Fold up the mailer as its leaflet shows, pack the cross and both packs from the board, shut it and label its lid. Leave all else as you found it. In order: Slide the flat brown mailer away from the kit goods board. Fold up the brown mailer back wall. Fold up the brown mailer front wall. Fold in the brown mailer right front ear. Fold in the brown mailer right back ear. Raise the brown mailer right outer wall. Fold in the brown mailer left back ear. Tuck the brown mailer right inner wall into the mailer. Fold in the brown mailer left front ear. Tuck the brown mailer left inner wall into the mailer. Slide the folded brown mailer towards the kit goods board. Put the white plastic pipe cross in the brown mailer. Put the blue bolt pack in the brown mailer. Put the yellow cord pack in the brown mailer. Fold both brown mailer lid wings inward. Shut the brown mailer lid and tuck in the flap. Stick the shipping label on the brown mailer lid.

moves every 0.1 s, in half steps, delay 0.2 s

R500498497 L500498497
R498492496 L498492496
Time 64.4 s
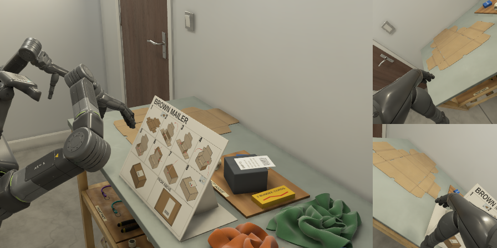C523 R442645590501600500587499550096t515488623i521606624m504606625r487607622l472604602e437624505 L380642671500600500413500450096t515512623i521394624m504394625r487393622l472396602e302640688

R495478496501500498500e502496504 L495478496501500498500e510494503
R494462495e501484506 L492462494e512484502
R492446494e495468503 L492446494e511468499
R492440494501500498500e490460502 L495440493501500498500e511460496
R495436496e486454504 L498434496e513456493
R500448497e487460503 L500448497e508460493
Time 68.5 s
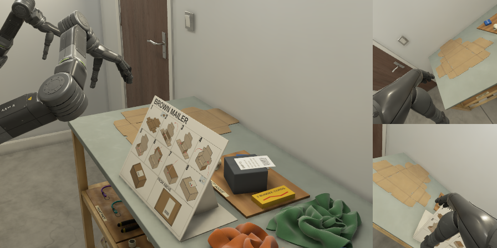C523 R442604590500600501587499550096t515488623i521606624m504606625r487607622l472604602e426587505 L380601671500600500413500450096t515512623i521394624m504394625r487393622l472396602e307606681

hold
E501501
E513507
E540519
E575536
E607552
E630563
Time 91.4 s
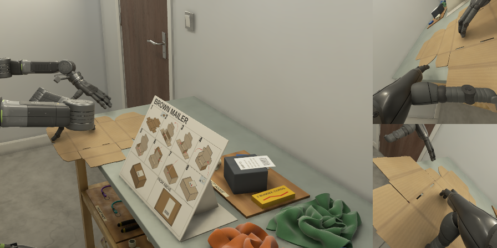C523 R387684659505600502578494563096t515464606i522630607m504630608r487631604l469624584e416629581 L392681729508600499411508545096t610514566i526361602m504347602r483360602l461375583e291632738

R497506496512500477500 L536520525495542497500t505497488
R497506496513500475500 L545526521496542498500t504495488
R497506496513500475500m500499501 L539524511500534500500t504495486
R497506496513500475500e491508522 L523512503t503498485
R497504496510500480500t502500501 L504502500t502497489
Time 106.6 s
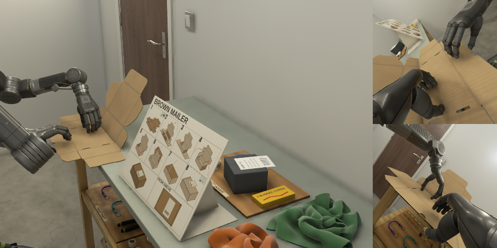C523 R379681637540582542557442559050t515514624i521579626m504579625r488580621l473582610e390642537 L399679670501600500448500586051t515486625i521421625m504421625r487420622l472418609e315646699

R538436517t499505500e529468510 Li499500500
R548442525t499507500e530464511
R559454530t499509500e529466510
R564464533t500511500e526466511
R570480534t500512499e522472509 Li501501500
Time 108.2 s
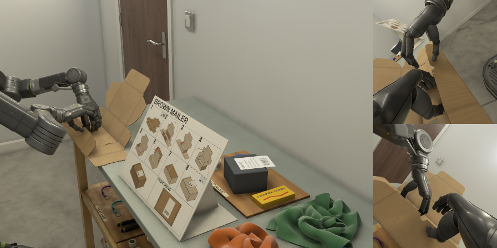C523 R404666649539582541557443559045t516519624i521579626m504579625r488580621l473582610e400629542 L399679671501600500448500586050t514485624i521420625m504421625r487420622l472418609e314646699

Rt498500500
R488498494t498499500 Li500502500
R455488479t498498500 Lt501498500
R433488459497502501500e489514483
R434502446492504507500t499497500e487512477
R459522432486508515500t500497500e490500463
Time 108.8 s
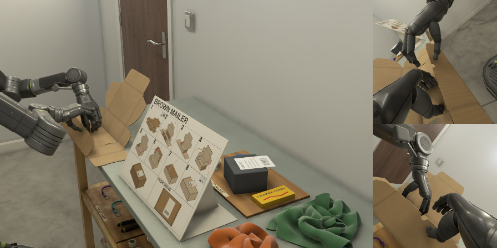C523 R401665647540582541557443559046t514518624i521579626m504579625r488580621l473582610e400630541 L399679671501600500448501586050t515485625i522421626m504421625r487420622l472418609e315646699

R490534418479512523500e493484447
R521536412474514529500t501499500e502464436 Lt502498500
R542528414473514531500e506448431
R554520417472514533500e507440434
R558516417474516534500e505434437 Lt502497501i499502500
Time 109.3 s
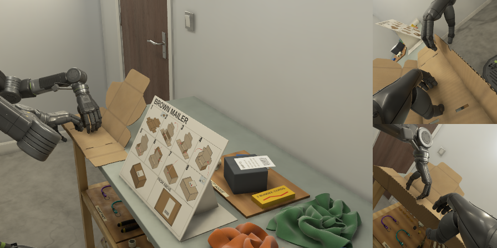C523 R393669630531591529567458561050t514514624i521579626m504579625r488580621l473582610e398628531 L399679670501600500448501586050t515486624i521421626m504421625r487420622l472418609e314646699

R547512434479512527500
R527506465488508514500
Li500501499
R501500503
hold
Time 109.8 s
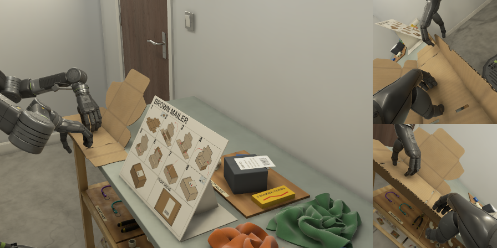C523 R402673613512599510580484559050t515514624i521579626m504579625r488580621l473582610e399616518 L399679670501600500449501586050t514486624i521421626m504421625r487420622l472418609e315646699

Li500499500
hold
hold
R499500502
Lt503498500i500498501
hold
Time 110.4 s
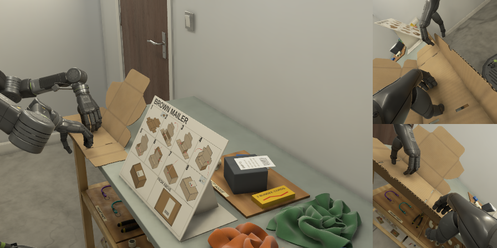C523 R403674612512599509580485558050t515514624i521579626m504579625r488580621l473582610e399616519 L399679671501600501448500586049t515485625i521422625m504421625r487420622l472418609e315646699

Lm499500501
R501500503
R507500504499498502500 Li500497500
R531496509495494504500
R558492519495490506500
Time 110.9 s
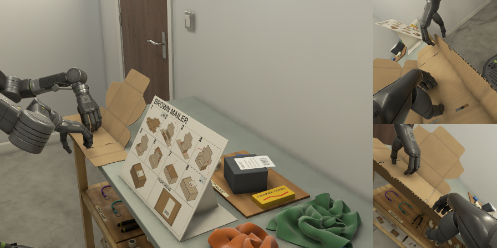C523 R402674612512599509580485558050t515514624i521579626m504579625r488580621l473582610e399616519 L399679671501600500449501586049t515485624i521422625m504421625r487420622l472418609e315646699

R569486531495492504500 Li500498501m501500500
R566482543498494504500 Lt503498501
R551484558
R537488568e525500560
R513494576e524508571
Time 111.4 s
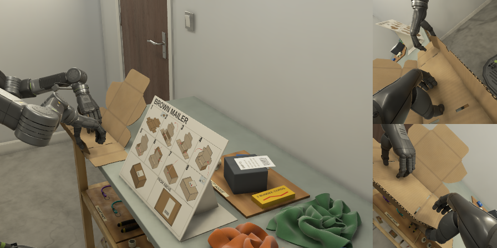C523 R415671618507600506577490563051t515513624i521579626m504579625r488580621l473582610e402613521 L399679670502600500449501586050t515486624i521420626m504421625r487420622l472418609e314646699

R495498576e520512575 Li500499500m499500500
R472502571t502503501e513520572
R458504564e507524569 Li500499499
R442506547e501526555
R439508531e497524541 Lt503499500
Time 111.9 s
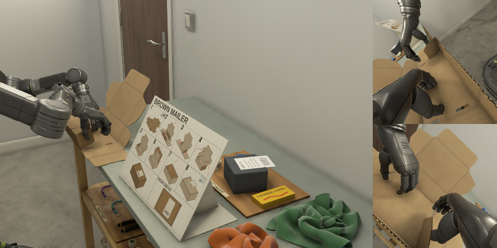C523 R416670633507600506577490563051t514513624i521579626m504579625r488580621l473582610e406614537 L399679670501600500449501586050t515486625i521420626m504421625r487420622l472418609e315646699

R456504516t502500500
R485502503 Lt502499500i500501500
R531494484498502504500t501499499
R565486466495500504500
R581482447495500504500t500498499 Lm501500500
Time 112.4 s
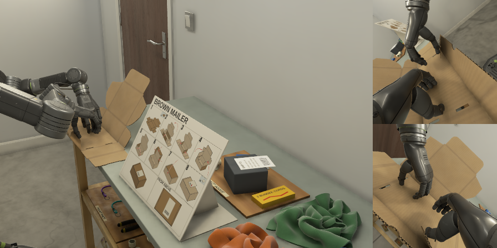C523 R405671640508599506577490563048t516516625i521579626m504579625r488580621l473582610e406619546 L399679671501600501449500586050t515485624i521420625m504421625r487420622l472418609e315646699

R577486434498500504500e497462427 Li500502500
R570490426498506504500t499499500e493464427 Lm501499500
R570488426497510505500e491466435
R572484443495516506500e495470461 Li500502501
R577480468494518508500
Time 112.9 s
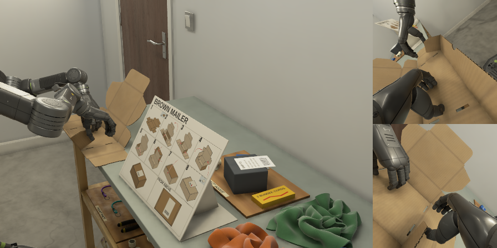C523 R423669626504600503579495562050t516514624i521579626m504579625r488580621l473582610e406611532 L400679670501600500449500586051t515486624i521420625m505421625r487420622l472418609e315646699

R578474502495516506500 Lm499500501
R572472526498512504500 Lm499500500
R546480528 Li500501500
R520490517
hold
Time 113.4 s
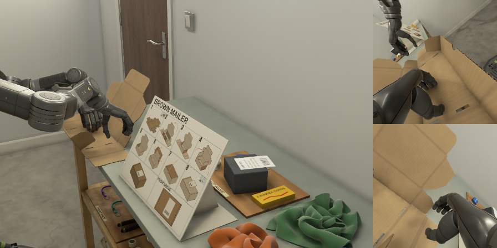C523 R440663622500600500585500552050t515514624i521579626m504579625r488580621l473582610e407606531 L400679670502600500449501586051t515486624i521421626m504420625r487420622l472418609e314646699

Lt501497501
hold
hold
hold
hold
Lt501497500
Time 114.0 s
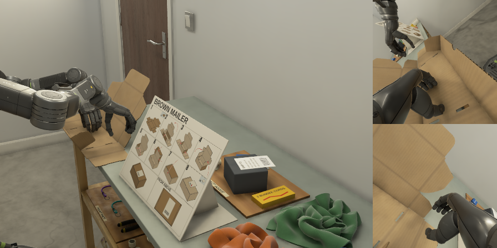C523 R441663623500600500586500552050t515514624i521579626m504579625r488580621l473582610e408606533 L400679670501600500448500586051t515486625i521421626m504420625r487420622l472418609e315646699

hold
Li500502499
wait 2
R526512524499504502500
R544524545499506502500 Li500499500
R537544546
R508552524e501520528
R473538495499492497500 Lt501498500i500499501m500501501
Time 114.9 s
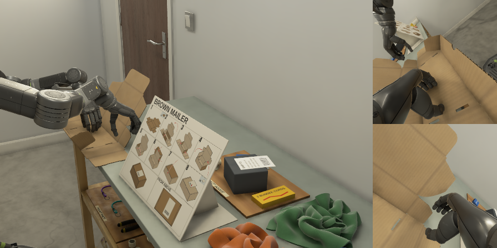C523 R446666628499600500587501550050t515514624i521579626m504579625r488580621l473582610e409607538 L399679671501600501448500586049t515485624i521422625m504420625r487420622l472418609e315646699

R447508480501482498500 Li500499501
R434490475501470498500 Li500498501
R432488483500464500500
R436488501500460500500
R441488519499460502500i500498500 Li500497500m501500500
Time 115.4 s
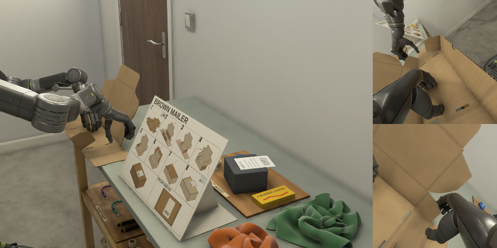C523 R437671626500600500580500560051t515514624i521580626m504579625r488580621l473582610e408609535 L400679671501600500449501586049t515486624i521423625m504421625r487420622l472418609e315646699

R449492539499466502500 Li500496500
R455498558500476500500e511500539
R465506572500496500500i501498500e513510563 Li500495500
R481512576500514500500
R494514569499528502500
